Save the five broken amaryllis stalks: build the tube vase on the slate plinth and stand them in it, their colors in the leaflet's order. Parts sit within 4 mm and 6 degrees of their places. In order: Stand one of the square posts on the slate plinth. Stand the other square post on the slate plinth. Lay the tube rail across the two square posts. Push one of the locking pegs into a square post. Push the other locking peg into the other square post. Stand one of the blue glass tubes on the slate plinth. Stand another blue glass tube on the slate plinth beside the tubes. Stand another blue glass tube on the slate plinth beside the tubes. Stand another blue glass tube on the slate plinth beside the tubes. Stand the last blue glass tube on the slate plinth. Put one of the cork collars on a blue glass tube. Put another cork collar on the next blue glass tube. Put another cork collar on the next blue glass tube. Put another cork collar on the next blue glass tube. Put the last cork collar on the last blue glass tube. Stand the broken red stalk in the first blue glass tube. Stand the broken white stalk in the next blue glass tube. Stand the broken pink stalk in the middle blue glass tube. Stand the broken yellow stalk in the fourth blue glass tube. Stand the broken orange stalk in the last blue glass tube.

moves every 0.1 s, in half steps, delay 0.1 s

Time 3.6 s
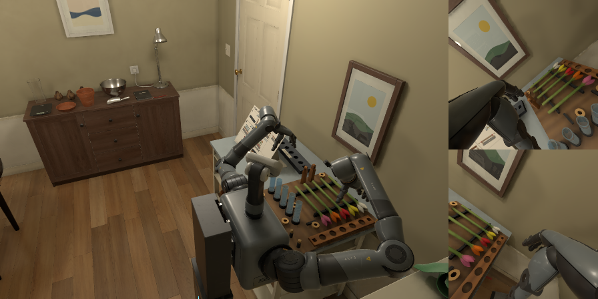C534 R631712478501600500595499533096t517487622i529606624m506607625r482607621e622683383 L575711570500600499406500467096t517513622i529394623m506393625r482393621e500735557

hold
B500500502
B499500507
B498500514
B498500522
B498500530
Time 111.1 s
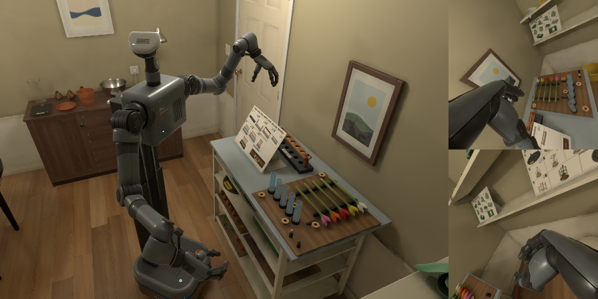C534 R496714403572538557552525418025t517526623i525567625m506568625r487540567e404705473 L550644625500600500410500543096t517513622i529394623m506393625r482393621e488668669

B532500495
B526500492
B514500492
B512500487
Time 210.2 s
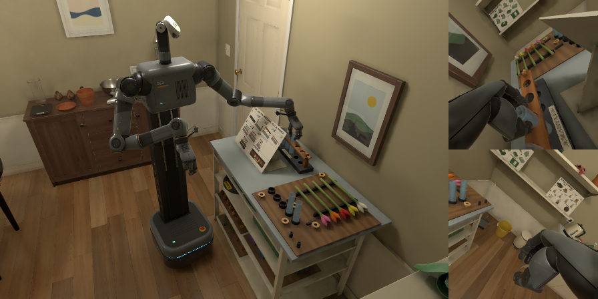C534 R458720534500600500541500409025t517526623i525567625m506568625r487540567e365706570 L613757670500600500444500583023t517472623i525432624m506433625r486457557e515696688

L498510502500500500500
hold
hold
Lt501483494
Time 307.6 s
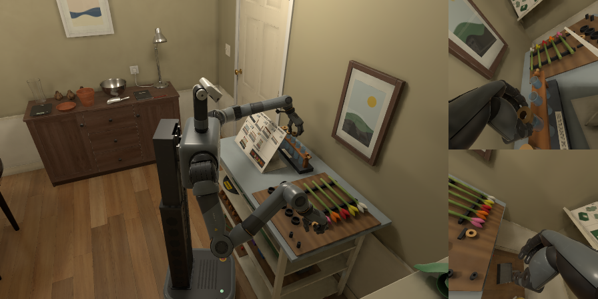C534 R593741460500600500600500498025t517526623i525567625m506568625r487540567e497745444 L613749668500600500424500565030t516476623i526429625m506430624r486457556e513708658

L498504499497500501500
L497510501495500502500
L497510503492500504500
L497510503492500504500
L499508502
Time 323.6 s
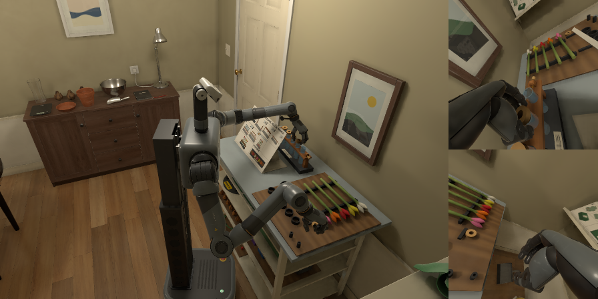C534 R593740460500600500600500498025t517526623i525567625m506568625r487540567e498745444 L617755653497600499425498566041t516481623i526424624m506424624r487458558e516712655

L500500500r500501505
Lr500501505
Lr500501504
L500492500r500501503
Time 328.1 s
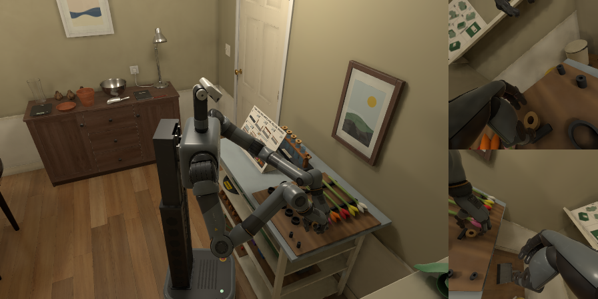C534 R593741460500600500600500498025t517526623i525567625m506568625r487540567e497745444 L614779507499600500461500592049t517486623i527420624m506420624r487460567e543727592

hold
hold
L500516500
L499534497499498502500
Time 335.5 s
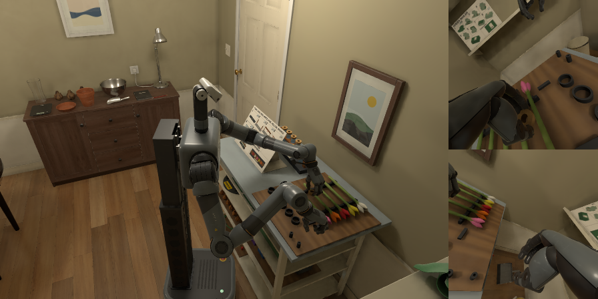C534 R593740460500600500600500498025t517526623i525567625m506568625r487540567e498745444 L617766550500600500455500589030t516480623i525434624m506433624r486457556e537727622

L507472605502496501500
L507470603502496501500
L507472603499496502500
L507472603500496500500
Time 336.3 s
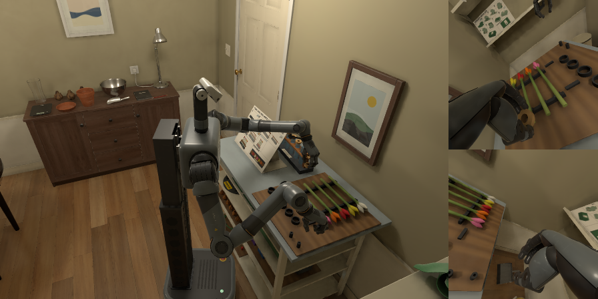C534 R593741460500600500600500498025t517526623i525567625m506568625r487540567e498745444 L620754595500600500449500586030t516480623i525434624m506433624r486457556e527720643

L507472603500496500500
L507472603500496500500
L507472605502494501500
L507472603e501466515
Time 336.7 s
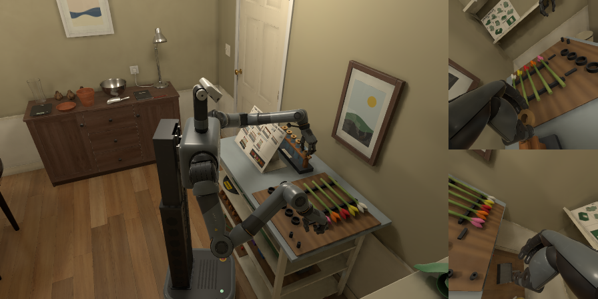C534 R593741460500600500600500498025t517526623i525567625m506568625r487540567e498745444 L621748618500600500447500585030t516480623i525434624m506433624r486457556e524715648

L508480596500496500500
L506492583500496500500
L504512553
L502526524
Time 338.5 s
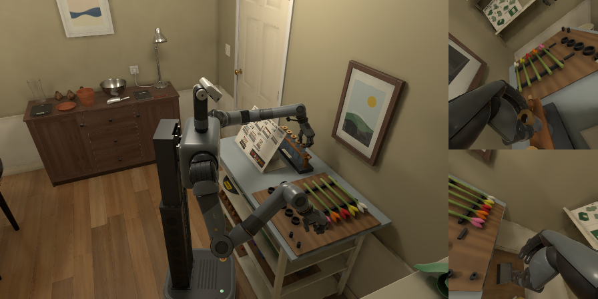C534 R593741460500600500600500498025t517526623i525567625m506568625r487540567e497745444 L623751637498600504444496583030t516480623i525434624m506433624r486457556e526710649

L503508499
L503510499
L499512502
L499512502
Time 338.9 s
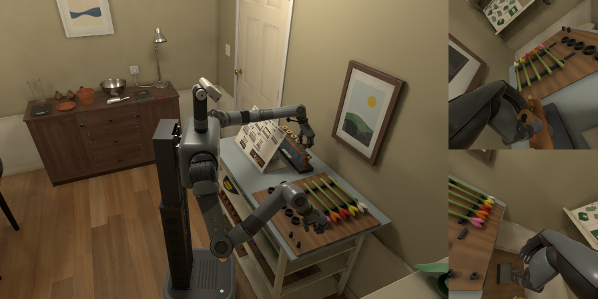C534 R592740460500600500600500498025t517526623i525567625m506568625r487540567e497745444 L623752637498600503444496583030t516480623i525434624m506433624r486457556e526710648

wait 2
L501510503
L499508502
L501508498
hold
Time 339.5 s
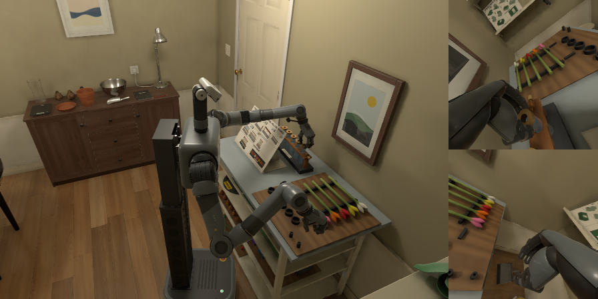C534 R592741460500600500600500498025t517526623i525567625m506568625r487540567e497745444 L623752637498600503444496583030t516480623i525434624m506434624r486457556e526711649

L503508499
L504508501
L504508506
L502508507
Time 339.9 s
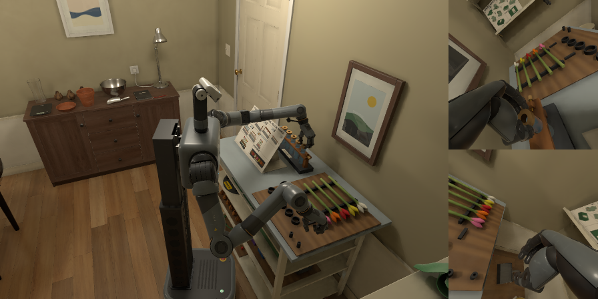C534 R592740460500600500600500498025t517526623i525567625m506568625r487540567e497745444 L624752637498600503444496583030t516480623i525434624m506434624r486457556e527711648

L500508506
L497508508
L495508507
L494508504
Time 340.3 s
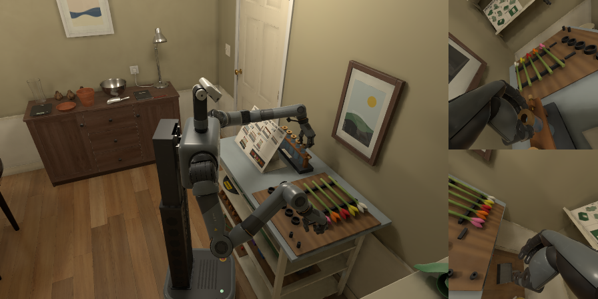C534 R593740460500600500600500498025t517526623i525567625m506568625r487540567e497745444 L624752638498600503444496583030t516480623i525434624m506433624r486457556e527710648

L494508500
hold
L496508499
L497508497
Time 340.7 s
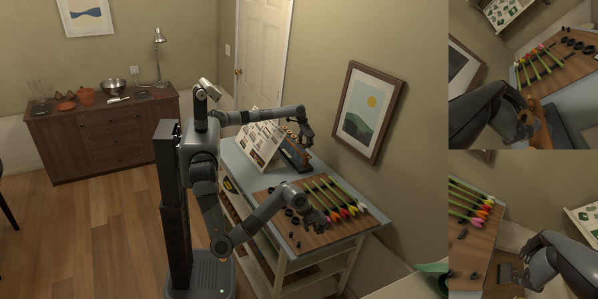C534 R593740460500600500600500498025t517526623i525567625m506568625r487540567e497745444 L623752638498600503444496583030t516480623i525434624m506433624r486457556e526711649

L499508496
L503508497
L504508499
L504508501
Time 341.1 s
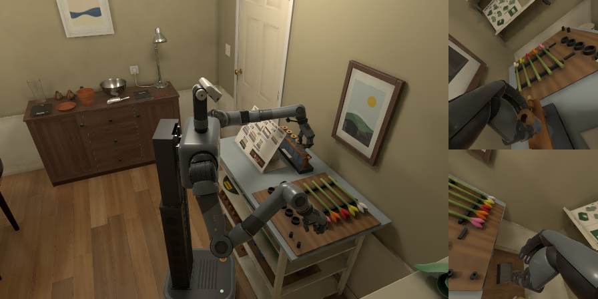C534 R593740460500600500600500498025t517526623i525567625m506568625r487540567e497745444 L623752637498600504444496583030t516480623i525434624m506433624r486457556e526711649

L501508503
L500510506
hold
hold
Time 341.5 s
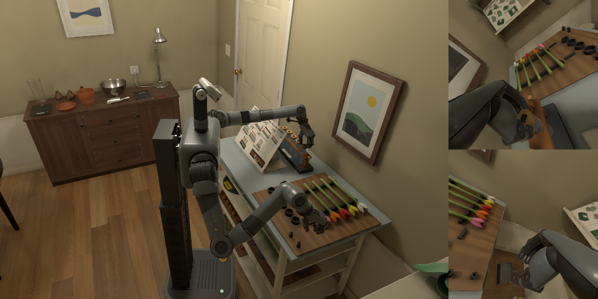C534 R593740460500600500600500498025t517526623i525567625m506568625r487540567e497745444 L623752637498600504444496583030t516480623i525434624m506434624r486457556e526711648

hold
L499508502
hold
L501508498
L504508495
L505508498
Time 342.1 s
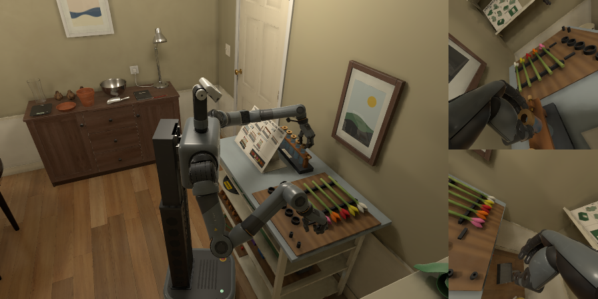C534 R593740460500600500600500498025t517526623i525567625m506568625r487540567e497745444 L623752637498600503444496583030t516480623i525434624m506434624r486457556e526711648

L506508502
L504508506
L501508509
L498508510
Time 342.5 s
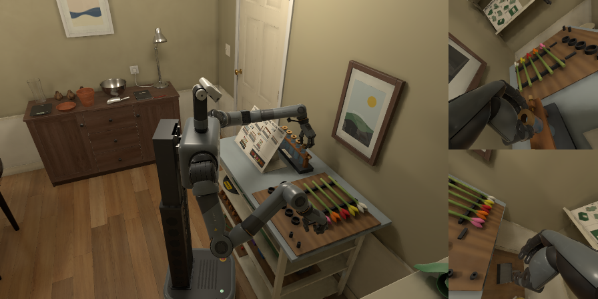C534 R593740460500600500600500498025t517526623i525567625m506568625r487540567e497745444 L624752637498600503444496583030t516480623i525434624m506434624r486457556e527710648

L495508509t501484497m500509497
L494508506
L492508504
L493508502
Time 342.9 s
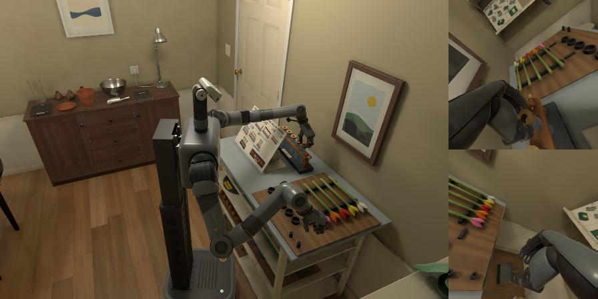C534 R593740460500600500600500498025t517526623i525567625m506568625r487540567e497745444 L623752638498600503444496583030t516480623i525434624m506434624r486457556e527710648

L494508500
L494508498
L496508494
L500508494
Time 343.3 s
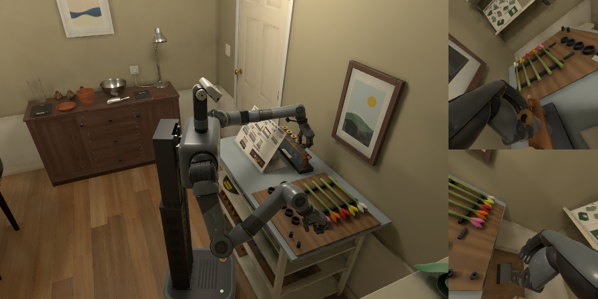C534 R593740460500600500600500498025t517526623i525567625m506568625r487540567e497745444 L622752637499600503444496583030t516480623i525434624m506434624r486457556e525711649

L504508495
L505508498
L506508500
L502508505
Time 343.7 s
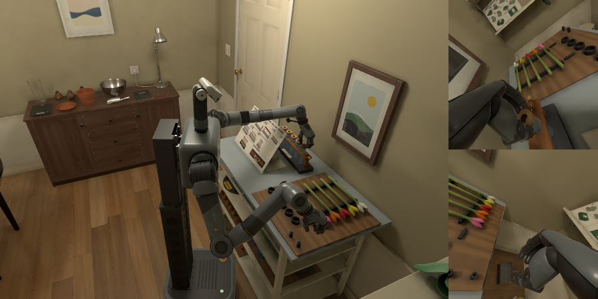C534 R593740460500600500600500498025t517526623i525567625m506568625r487540567e497745444 L623752636498600504444496583030t516480623i525434624m506434624r486457556e526711649

L499510508
hold
hold
hold
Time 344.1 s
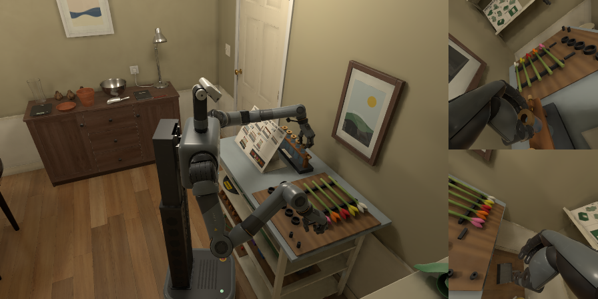C534 R592740460500600500600500498025t517526623i525567625m506568625r487540567e497745444 L623752637498600503444496583030t516480623i525434624m506434624r486457556e526711648

L499496502
L499486502
L501486503
hold
hold
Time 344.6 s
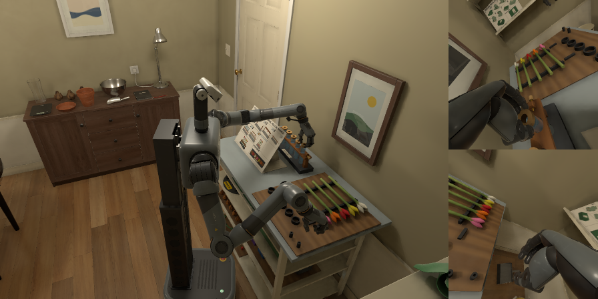C534 R593741460500600500600500498025t517526623i525567625m506568625r487540567e497745444 L624750637498600504444496583030t516480624i525434624m506433624r486457556e526710649

hold
hold
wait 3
L498504499499500502500
L497510501
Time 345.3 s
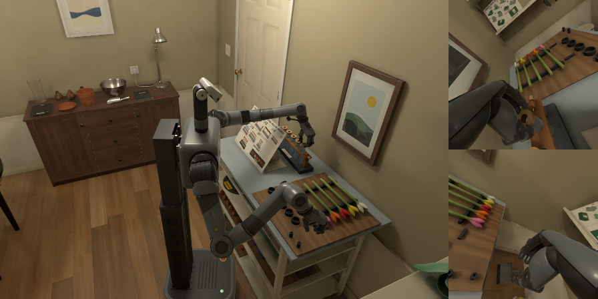C534 R593740460500600500600500498025t517526623i525567625m506568625r487540567e497745444 L623750637498600504444496583030t516480624i525434624m506433624r486457556e526710649

L499510502499500502500
L502508501
L504506499
L503508499
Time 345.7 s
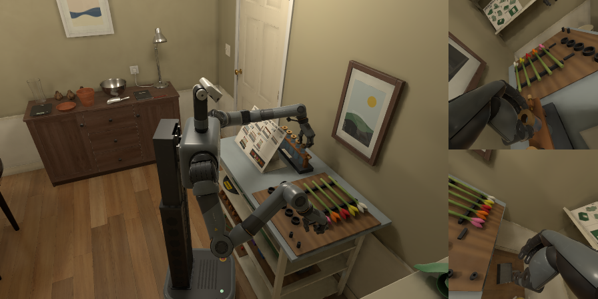C534 R593740460500600500600500498025t517526623i525567625m506568625r487540567e497745444 L623752638497600503444496583030t516480624i525434624m506434624r486457556e527710648

L500512500
L499514502
L499514504
hold
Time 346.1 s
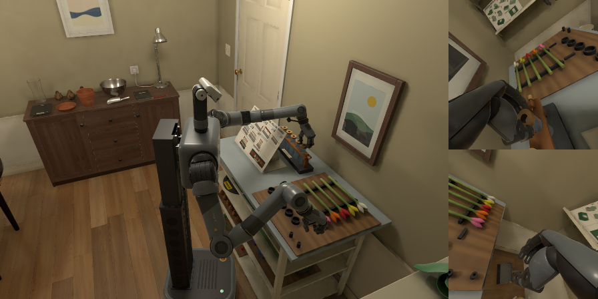C534 R592740460500600500600500498025t517526623i525567625m506568625r487540567e497745444 L624752637497600503444496583030t516480624i525434624m506434624r486457556e527711648

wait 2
L499510502
L499508502
L501508498
L501508496
L503508499
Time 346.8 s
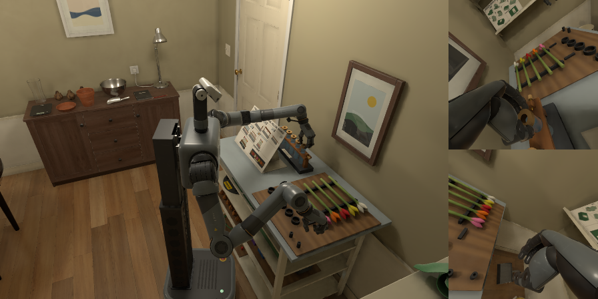C534 R593740460500600500600500498025t517526623i525567625m506568625r487540567e497745444 L624752637497600503444496583030t516480624i525435624m506434623r486457556e527711648

L503508503
L502508505
L501508504
L498508506
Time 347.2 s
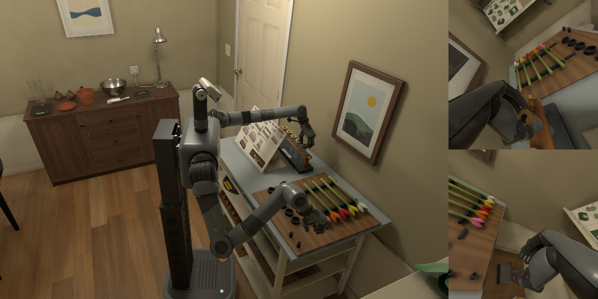C534 R593740460500600500600500498025t517526623i525567625m506568625r487540567e497745444 L624752637497600503444496583030t516480624i525435624m506434624r486457556e528710647

L495508507
hold
L495508502
L494508500
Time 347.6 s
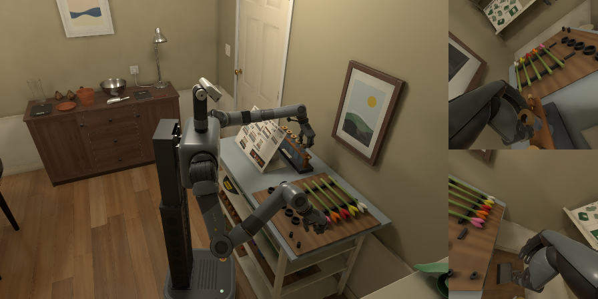C534 R593740460500600500600500498025t517526623i525567625m506568625r487540567e497745444 L624752638497600503444496583030t516480624i525435624m506434624r486457556e528710648

L494508500
L496508499
L499508497
L501508496
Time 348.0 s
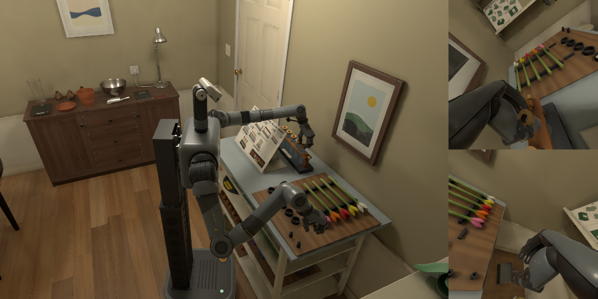C534 R593740460500600500600500498025t517526623i525567625m506568625r487540567e497745444 L623752638497600503444496583030t516480624i525435624m506434624r486457556e526711648

L501508496
L503508499
L504508499
L503508503
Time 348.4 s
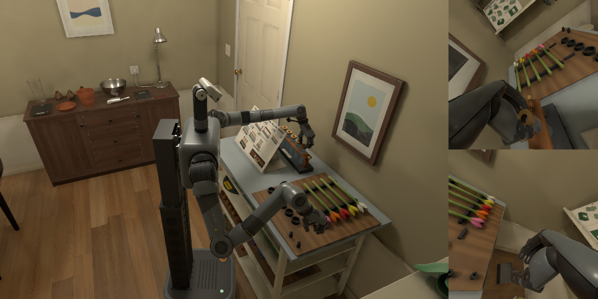C534 R593740460500600500600500498025t517526623i525567625m506568625r487540567e497745444 L623752637497600503444496583030t516481624i525435624m506434624r486457556e527711648

L500510506
hold
hold
hold
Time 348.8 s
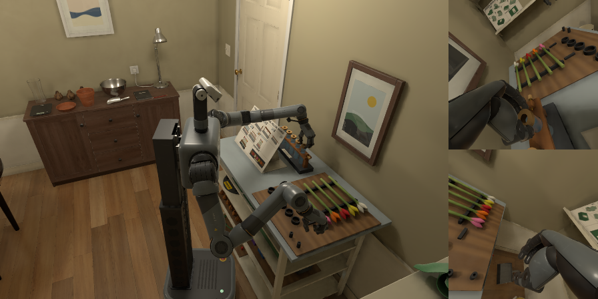C534 R593740460500600500600500498025t517526623i525567625m506568625r487540567e497745444 L624752637497600503444496583030t516480624i525435624m506434624r486457556e527711648

L499508502
hold
L501508496
L502508494
L503508497
L506508502
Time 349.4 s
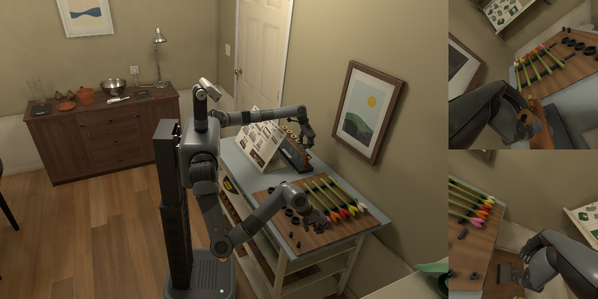C534 R593740460500600500600500498025t517526623i525567625m506568625r487540567e497745444 L624752637497600503444496583030t516481624i525435624m506434624r486457556e528711647

L504508506
L502508507
L497508508
L495508509
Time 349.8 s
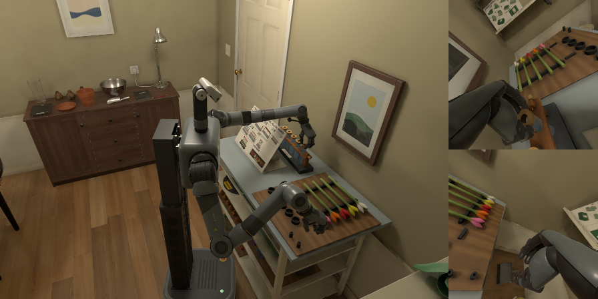C534 R593740460500600500600500498025t517526623i525567625m506568625r487540567e497745444 L625752638497600503444496583030t516480624i525435624m506434624r486457556e528710647

L494508506
L492508504
L492508499
L493500495
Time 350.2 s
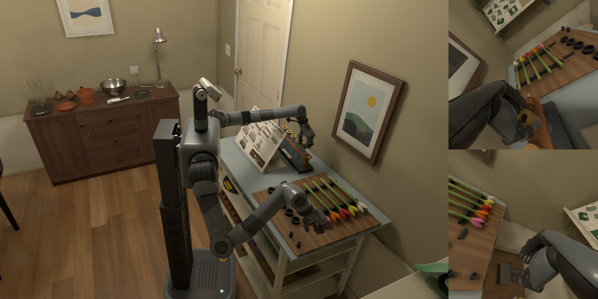C534 R593741460500600500600500498025t517526623i525567625m506568625r487540567e497745444 L623753638497600503444496583030t516480624i525434624m506434624r486457556e527711648

L496498494
L498498493
L501500492e499494504
L505502493
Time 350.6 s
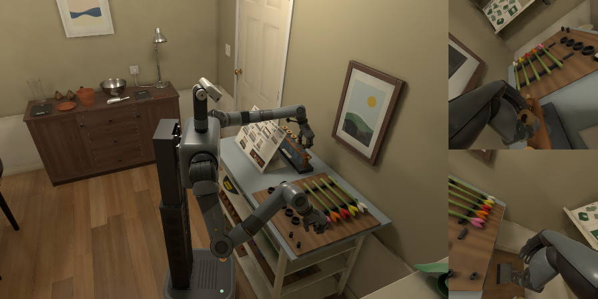C534 R593740460500600500600500498025t517526623i525567625m506568625r487540567e497745444 L623753637497600503444496583030t516480624i525434624m506434624r486457556e526711648

L508500496
L507500498
L503500503
L498500506
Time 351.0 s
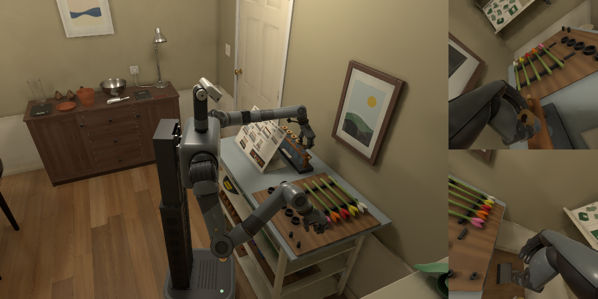C534 R593740460500600500600500498025t517526623i525567625m506568625r487540567e498745444 L624753637496600503444495583030t516480624i525434624m506434624r486457556e527710648

L498500506
hold
hold
hold
L500506500
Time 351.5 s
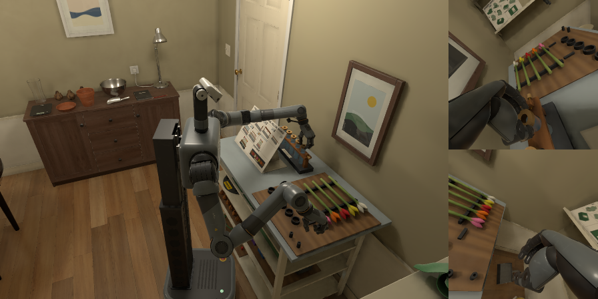C534 R593740460500600500600500498025t517526623i525567625m506568625r487540567e498745444 L624753638497600503444496583030t516480624i525434624m506434624r486457556e527710648

L498510499
L497508501
L499506502
hold
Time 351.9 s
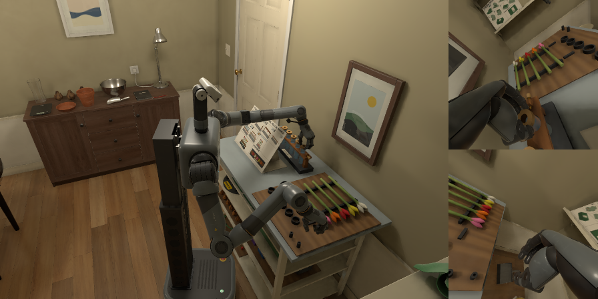C534 R593740460500600500600500498025t517526623i525567625m506568625r487540567e498745444 L623754638497600503444496583030t516480624i525434624m506434624r486457556e527711648

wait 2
Lt501492499i500504499m500504498
Lt501500500i500501500m500501500
Lt500501500i500499500m500499500
Lt500501500i500498500m500498500
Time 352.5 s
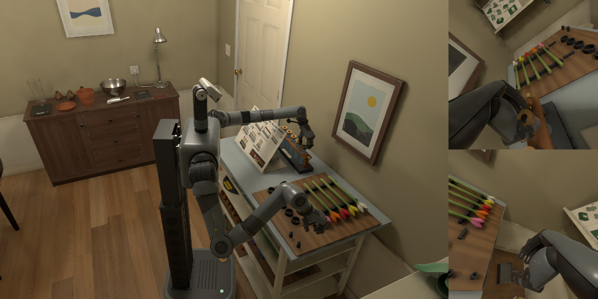C534 R593741460500600500600500498025t517526623i525567625m506568625r487540567e498745444 L624754638497600503444495583032t516482624i525434624m506433624r486457556e527711648

Lt500501500i500497500m500497500
Lt500502500i500497500m500497500
Lt500506499i501491500m500492500r500501504
Lt500503500r500501505
